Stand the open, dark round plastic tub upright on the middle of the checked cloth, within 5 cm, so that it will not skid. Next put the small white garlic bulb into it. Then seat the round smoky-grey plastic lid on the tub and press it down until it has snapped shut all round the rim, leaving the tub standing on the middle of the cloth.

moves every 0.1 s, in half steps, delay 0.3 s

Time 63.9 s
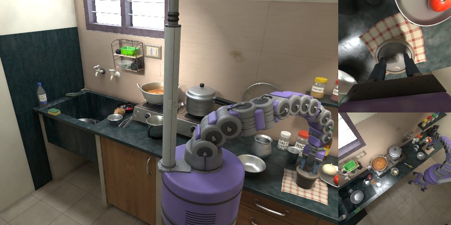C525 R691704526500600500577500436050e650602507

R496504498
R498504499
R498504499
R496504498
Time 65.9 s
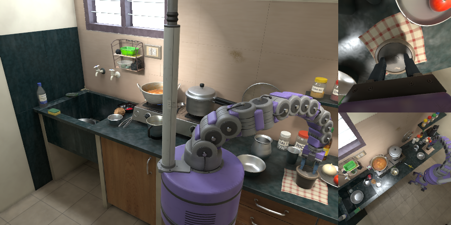C525 R692702526500600500577500436051e649601508

R463432495520502484516e444430500
R465442490520502483500e441442501
R467444486521504481513
R469446487520504483500
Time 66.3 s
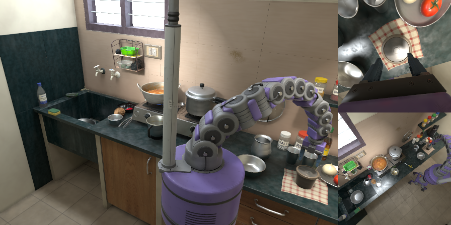C525 R686687525510599512576500435078e638582508

R467448490518504484505
R473460493514502487500e479460463
R480470496510500491500
R488484497504500495500
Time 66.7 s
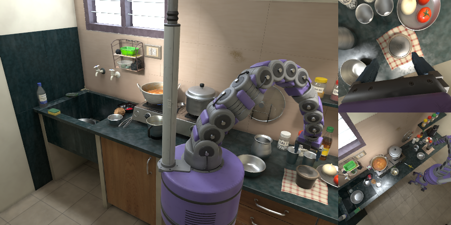C525 R680676523524593527574500433094e629569504

R494492498
R497496497500500500500
hold
hold
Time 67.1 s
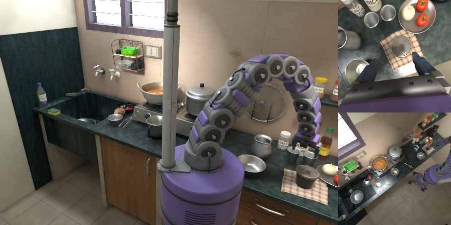C525 R677672523529591531574500432094e627565499

R498498499
hold
hold
hold
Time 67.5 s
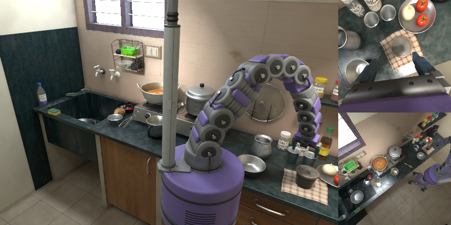C525 R677672523528591531574500432094e627565499

hold
hold
hold
hold
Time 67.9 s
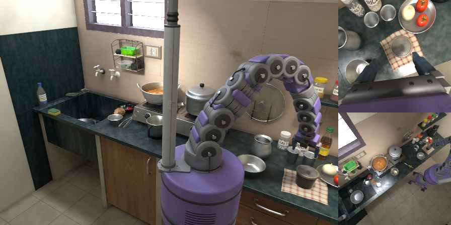C525 R677672523528591531574500432094e627565499

hold
hold
hold
hold
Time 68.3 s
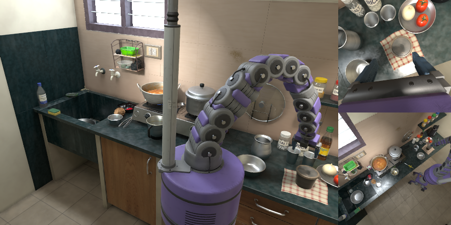C525 R677672523528591531574500432094e627565499

hold
hold
hold
hold
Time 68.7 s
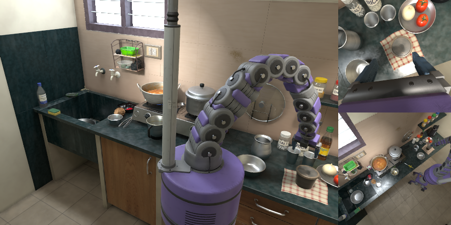C525 R677672523528591531574500432094e627565499

done
